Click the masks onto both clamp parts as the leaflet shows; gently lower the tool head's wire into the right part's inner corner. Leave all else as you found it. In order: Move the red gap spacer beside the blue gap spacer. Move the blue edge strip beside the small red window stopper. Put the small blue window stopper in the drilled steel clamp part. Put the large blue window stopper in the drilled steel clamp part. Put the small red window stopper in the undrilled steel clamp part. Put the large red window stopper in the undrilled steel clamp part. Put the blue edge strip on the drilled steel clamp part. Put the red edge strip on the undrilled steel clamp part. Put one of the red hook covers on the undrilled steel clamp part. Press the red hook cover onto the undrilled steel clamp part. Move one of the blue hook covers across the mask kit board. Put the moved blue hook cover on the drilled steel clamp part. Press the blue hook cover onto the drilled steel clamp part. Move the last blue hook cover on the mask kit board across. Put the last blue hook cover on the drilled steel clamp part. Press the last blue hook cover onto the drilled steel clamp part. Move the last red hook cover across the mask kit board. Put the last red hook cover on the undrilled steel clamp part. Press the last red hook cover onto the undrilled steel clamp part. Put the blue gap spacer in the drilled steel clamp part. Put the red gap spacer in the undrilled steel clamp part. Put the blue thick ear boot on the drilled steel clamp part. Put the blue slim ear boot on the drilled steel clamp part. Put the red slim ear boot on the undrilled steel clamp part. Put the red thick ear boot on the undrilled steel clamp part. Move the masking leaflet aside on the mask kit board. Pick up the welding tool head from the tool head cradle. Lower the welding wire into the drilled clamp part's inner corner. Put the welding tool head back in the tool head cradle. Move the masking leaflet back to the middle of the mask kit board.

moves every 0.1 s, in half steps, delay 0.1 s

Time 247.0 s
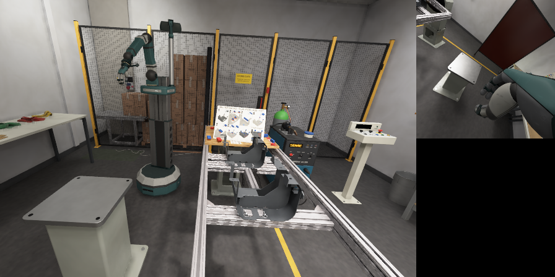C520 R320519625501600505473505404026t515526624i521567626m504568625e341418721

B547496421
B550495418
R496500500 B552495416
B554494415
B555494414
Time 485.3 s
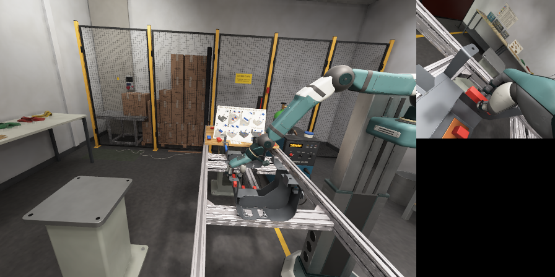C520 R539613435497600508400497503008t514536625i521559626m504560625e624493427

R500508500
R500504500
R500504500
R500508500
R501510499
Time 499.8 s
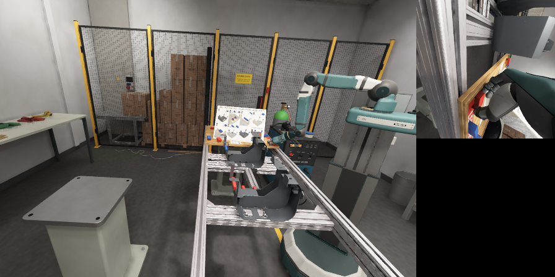C520 R638618582497560580401511488033t515522624i522570625m504571625e667492546

Ri502504501
R500500500500500500500
Ri501505500
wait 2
R500500500500500500500
Ri500502501
hold
Ri499500500
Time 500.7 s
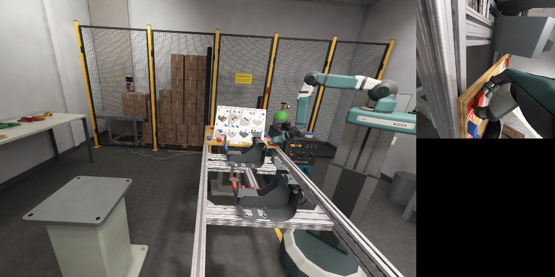C520 R638618582496560580401511487035t515522624i523574626m504572625e667491546

Ri499500500
Rt500493500i498507499m500507500
Ri499505500
hold
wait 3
R502490500496502498500
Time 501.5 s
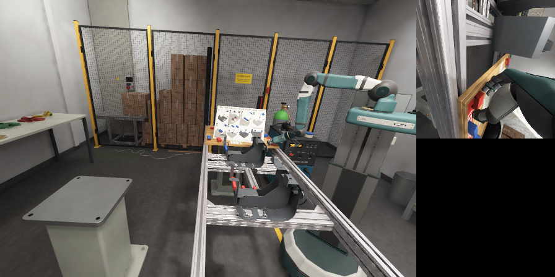C520 R638618582496560580401511487048t515516624i521579626m504578626e667491546

R504474498492504498500
R504464496484510503500
R500466494473520513500
R496472492465530519500
R496480492463532520500
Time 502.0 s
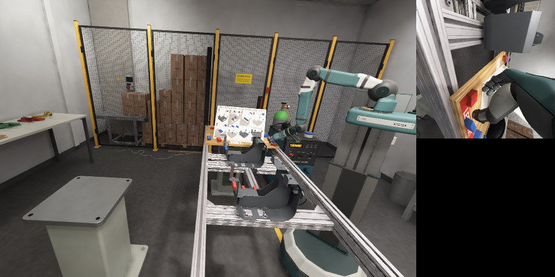C520 R638612581500569572400506495048t515516624i521579626m504578626e668482545

R496486494463534520500
R496486492463536520500
R496486492463536520500
R496488492465536521500
R496488492465536519500
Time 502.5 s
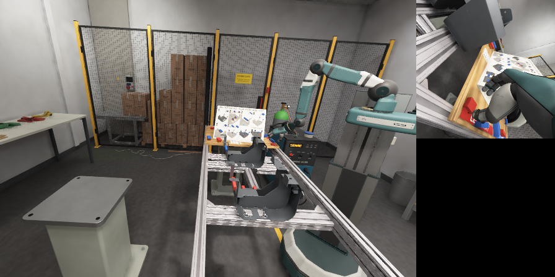C520 R637608577503591541405490531048t515516624i521579626m504578626e671473544

R498488492467536519500
R498486494467538519500
R498488494467538519500
R498488492467538519500
R500490492469540519500
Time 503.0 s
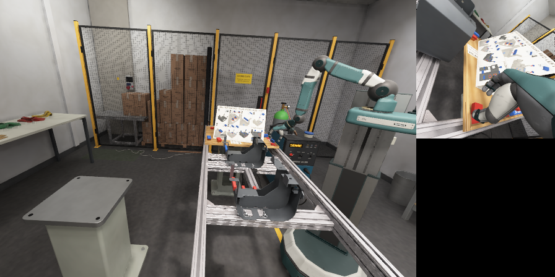C520 R637605574495599511424489565048t515516624i521579626m504578626e673468543

R502490492469540517500
R502490492469540517500
R500490492469542517500
R500490492469542517500
R502490492471542517500
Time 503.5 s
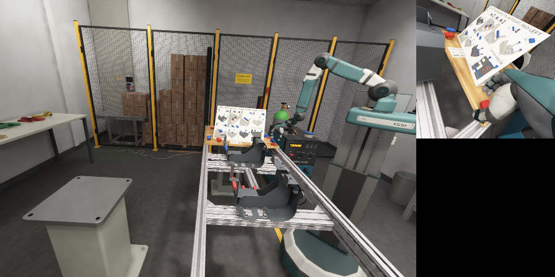C520 R636602571480597489452500588048t515516624i521579626m504578626e675465543

R502492492471540515500
R502492492475536513500
R502494492480530511500
R502496494486520507500
R500498498
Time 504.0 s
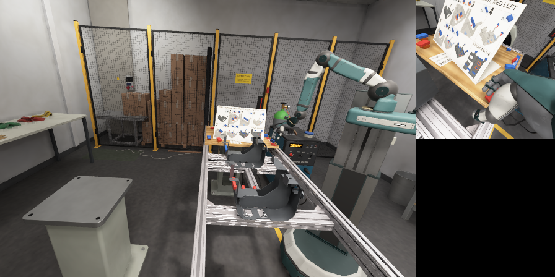C520 R636600568461589477484518597048t515516624i521579626m504578626e675463542

hold
R500500502500500500500
hold
B503500496
B510500485
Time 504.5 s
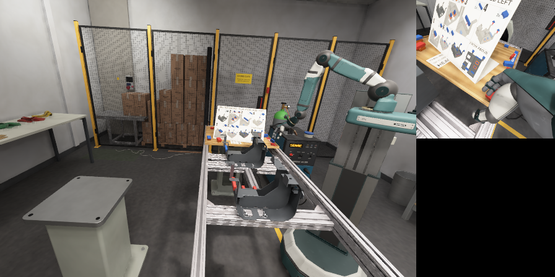C520 R636600568459588476487521597048t515516624i521579626m504578626e675462541

B521499466
R498500498 B531498445
B539497428
B544496421
R500500502 B546495418
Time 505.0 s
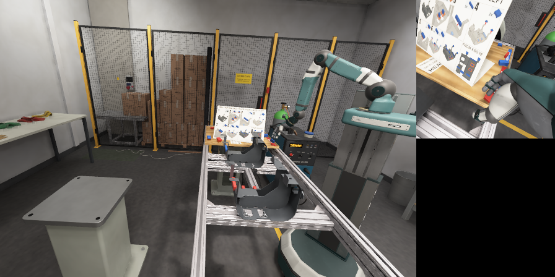C520 R635600572456588482501520598048t515516624i521579626m504578626e672462540

R500500502 B545495422
B541495431
B534496444
B524497460
R503500501 B513497479
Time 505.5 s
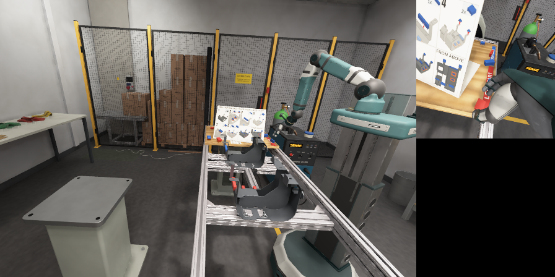C520 R639600581453588494525520595048t515516624i521579626m504578626e666462542

R502500499
hold
hold
hold
hold
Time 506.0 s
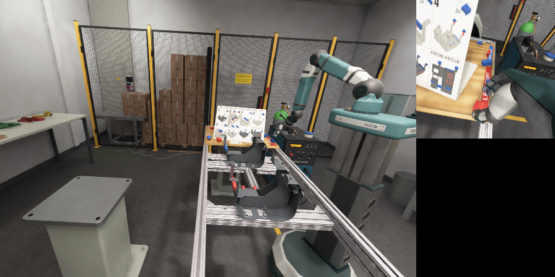C520 R640600582453588494526520594048t515516624i521579626m504578626e666462542

hold
R500498500
hold
hold
R500502500 B500500500
R500516504
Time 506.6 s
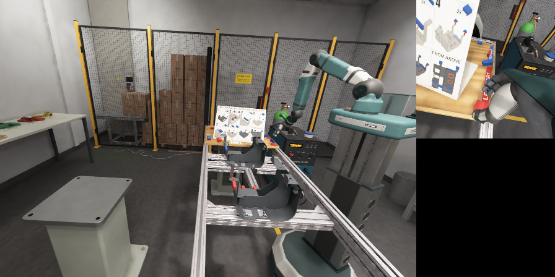C520 R639599582453588494526520594048t515516624i521579626m504578626e666462542

R498528507
R498528507497500499500
R498522507
R501512502
hold
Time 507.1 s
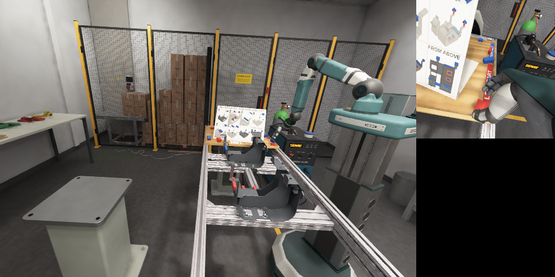C520 R639606583453588493526521594048t515516624i521579626m504578626e665468544

hold
R500510500504498500500t500501500i500498500m500498500
R500520500508494499500
R498532501509490497500
R499538503509492497500
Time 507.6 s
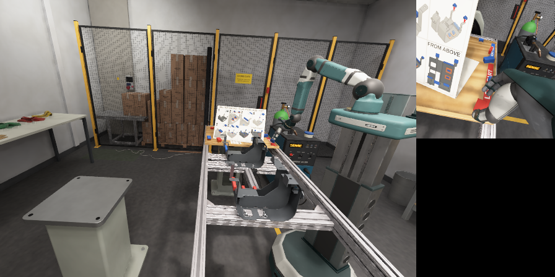C520 R639608583454588495524518595046t515516624i521577626m504577626e665470545

R500538500
R500530500
R502522499500500500500
R500514500
R500508500
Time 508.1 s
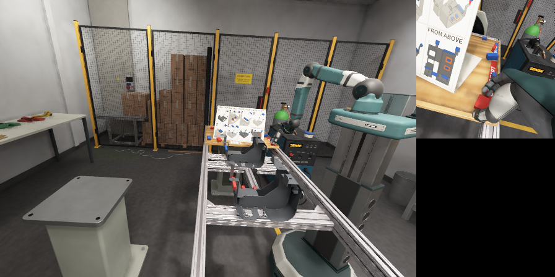C520 R639617583455589496520514597045t515517624i521577626m504577626e663480548

hold
Rm500501500
hold
Rt500504500i500496500m500498500
Rt500505499i500496499m500499500
Rt501512498i500491498m500496499
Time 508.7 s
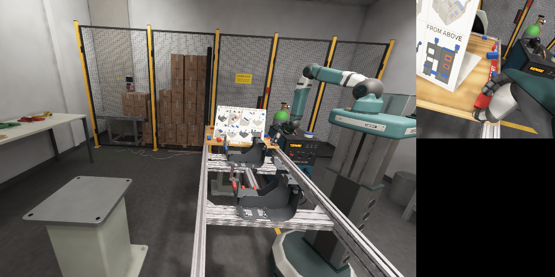C520 R639617584455589496520514597042t515518624i521575626m504575625e663480548

Rt501518496i499488497m500493498
R500500500502498499500t501516497i499489498m500493499
R499500498506494500500t499493501i500505501m500501501
R501502497512490498500t499490503i500507502m500504502
R500506496517484494500t498486503i501508502
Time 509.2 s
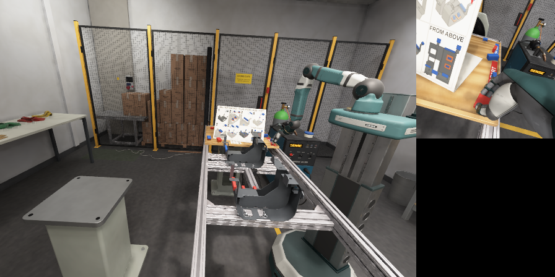C520 R639617583456590498518511598027t517528623i521569625m504570624e663480548

R499508496517480489500t498490502i500503501
R497504499512476485500t499497500i500499500
R496504500505474479500t498500500
R496504501502474478500t496500499
R497504499502474478500
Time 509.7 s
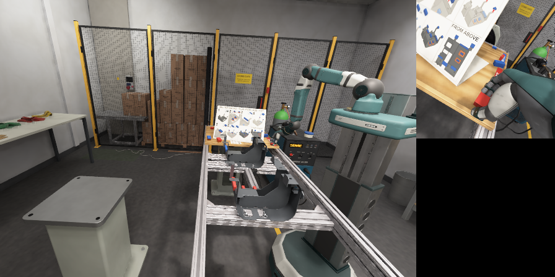C520 R638617583470595499496500600040t519518625i521573626m504574626e662480548

R497504499502472478500t493501499
R498504501505472479500
R498504501505472479500t492501500
R497504499505472479500t492501500
R497506499508470480500
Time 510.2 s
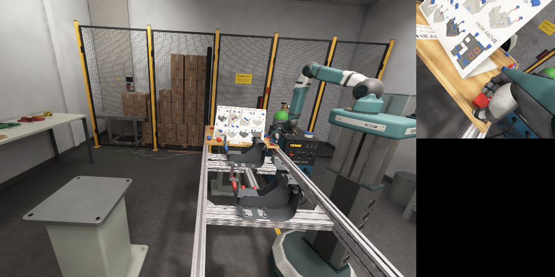C520 R638617583490599497471500596039t515520624i521573626m504574626e661478547

R497506497508470482500
R497506497508472482500
R497506497508472482500t496500500
R499506496511470483500
R499506496513470483500
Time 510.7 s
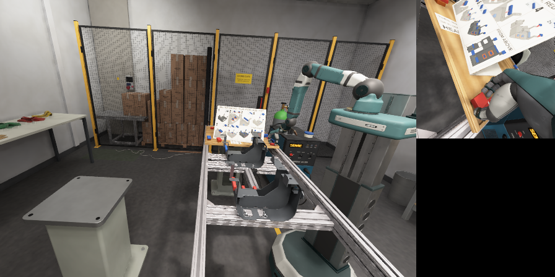C520 R638617583506600504447500585037t514521624i521573626m504574626e659478546

R499506496513472484500
R497506497513472484500t500499501
R497502497513472484500t503499500
R498502494516472486500t504500500
R498502494516474486500
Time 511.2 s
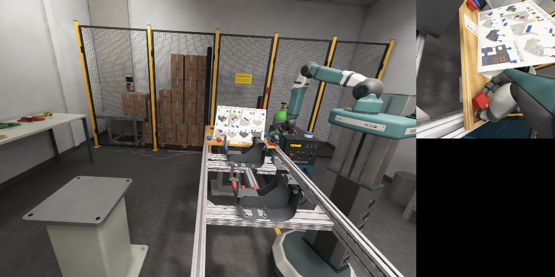C520 R638618583517597518429500570038t513520625i521573626m504574626e658479546

R498502494517474487500
R499502496519474487500t501500500
R499504496519474487500
R499504496519476487500
R500506496518476485500
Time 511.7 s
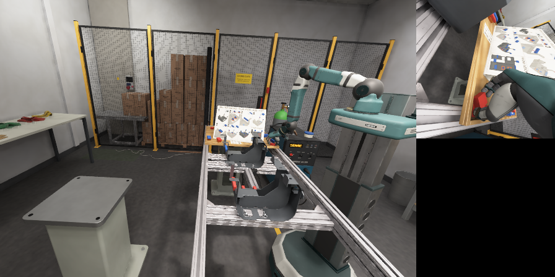C520 R638618583523589540413500549038t515520624i521573626m504574626e655482545

R500506496518476485500
R500508496518476485500
R500510496520476484500
R502510493519478482500i502501500
R502510495519478482500
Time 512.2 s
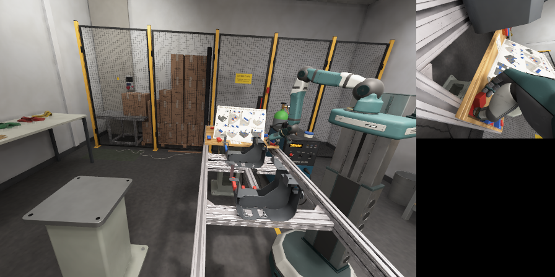C520 R638618583523577559405505531038t515520624i519572626m504574626e654485545

R502512495519478482500
R504514494515482484500i503501500
R504514494512486485500
R504512494505492490500i503502500
hold
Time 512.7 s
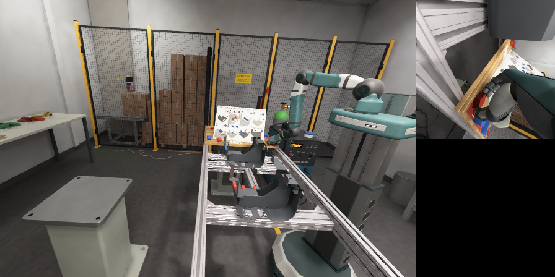C520 R637618583521563575402513517038t515520624i519573625m504574626e652490545

hold
R500500500500500500500i504502501
hold
Ri504501501
Ri503502501
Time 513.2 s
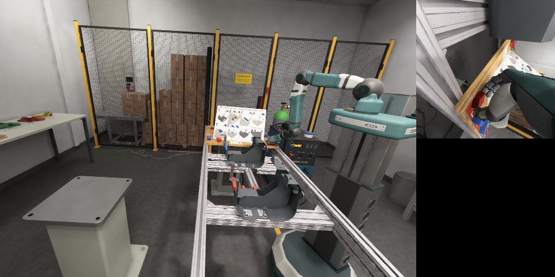C520 R637618583521562576402512517038t515520624i522572625m504574626e652490545

hold
hold
R500500500500500500500
Ri502503501
Ri501503500
hold
R500500500500500500500
Ri500503500
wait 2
Ri499501501
Rt500494500i499507500m500505500
Ri498507500
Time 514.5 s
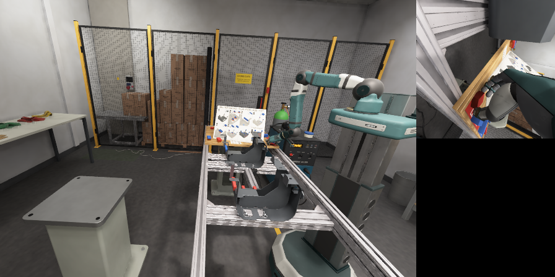C520 R637617583521562576402512517039t515520624i523576626m504574626e652490545

Ri498507500
Ri499501500
R502492499495500498500i500498500
R503480497492502496500i500497500
R504472494490506502500
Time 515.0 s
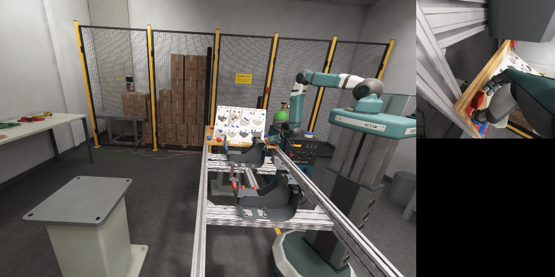C520 R637617583521562575402513517050t515515624i521582626m504579626e652489545

R502472499484512510500
R501476502481518513500i500499500
R501484504480520514500
R501490502480522514500
R501492502480522514500
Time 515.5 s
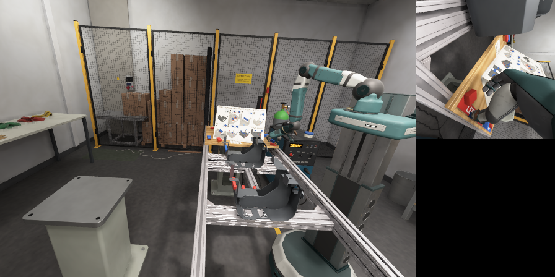C520 R638611582524574563404508527050t515514624i521579626m504579626e654479544

R501492502480522514500
R500492504481522513500
R501492504483522513500
R501494502484518510500
R501496502488514509500
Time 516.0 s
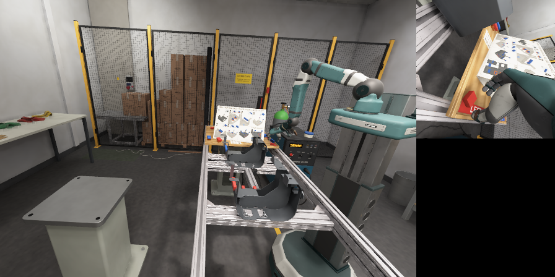C520 R638609582524587543411503545050t515514624i521579626m504579626e656473543

R501496502491510505500
R501498502495506504500
hold
R500500500
hold
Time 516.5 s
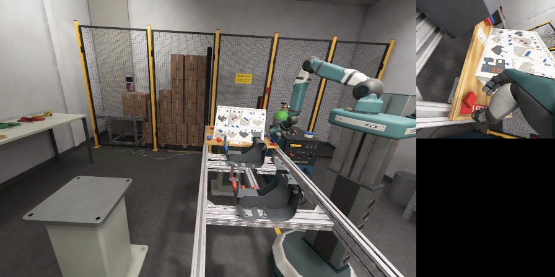C520 R638609582523591535415502552050t515514624i521579626m504579626e657471543

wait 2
R499512503499496496500m500499500
R496526506495494491500t500506499i500496499m500497499
R496536506495494493500t500503500i500497500m500498500
R499536503t500507499i500495499m500497499
R500528500t500500501i500499500m500499500
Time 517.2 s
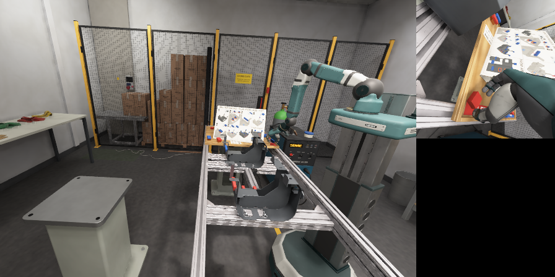C520 R638616583526590534413507549043t515518624i521576625m504576625e656477544

R500518500500500500500i500501500
R500510500m500501500
Rt500499500i500501500
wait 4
Ri501501501
R502500499
hold
hold
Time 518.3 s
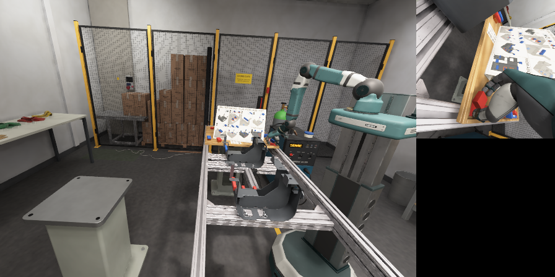C520 R638618583526590534413507549044t515518625i521576626m504576625e656479545

Ri501500500
Rt500501500i500498500
Rt500506499i500495499m500499500
Rt501513498i500491498m500496499
Rt501519496i500487497m500494499
Rt501517496i500489498m500493499
R501500502500506504500t500493501i500504501m500500501
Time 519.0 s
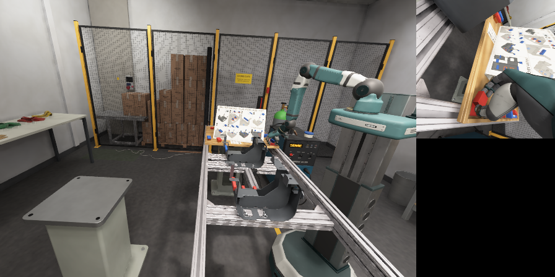C520 R638618583526590534413507549028t515528623i521570625m504572624e656479545

R499500503497512510500t500490502
R499500503494520513500t500489502i499505501m500502501
R501500504491524516500t500495500i500502500
R501500504487526517500t501500500
R501498504485528516500t500502500i500499500
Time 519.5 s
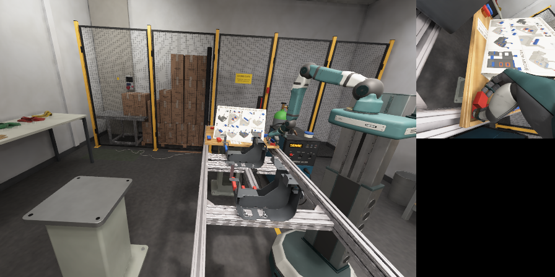C520 R638618583520595523423500564041t515518624i521574625m504573625e657480545

R501498504485528516500t500502500
R501498504487526516500
R503498503488526515500
R503498503488528515500
R503500503489528517500
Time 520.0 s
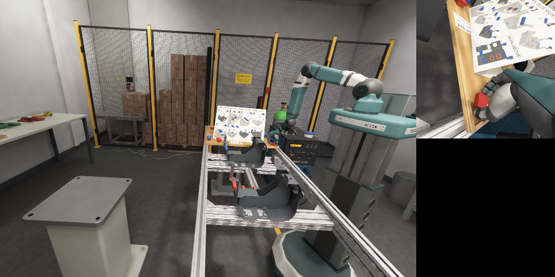C520 R638618584509599507442499582038t514520624i521574626m504573625e659478546

R503500501489528517500
R503500501489528517500
R504500500492528518500t502499500
R504500500494528519500t503498500
R504502500494528519500
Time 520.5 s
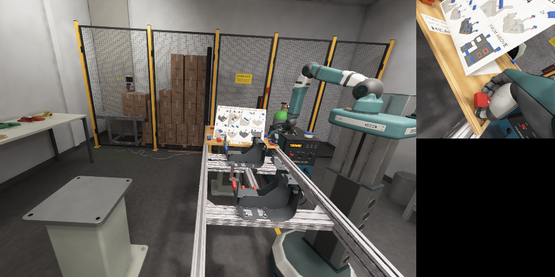C520 R638618584493600498466499594036t514523624i521574626m504573625e661479547

R506502500494528519500t503497501
R506502500495528521500t503496501
R506502498497528520500t503495501
R506502498498526522500t502495501
R506502498499526522500t501494501
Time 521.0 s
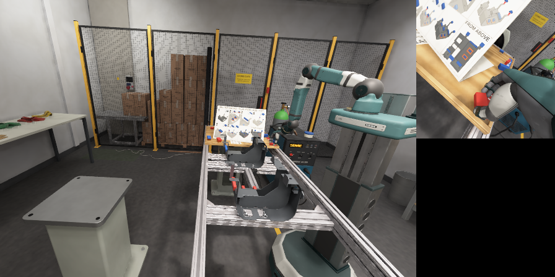C520 R638618584474596499491499600036t516522624i521574626m504573625e662481548

R505502496500526523500
R505504496500526523500
R505506496500524523500
R505506496501524525500t500494501
R505506496501524525500t499494500
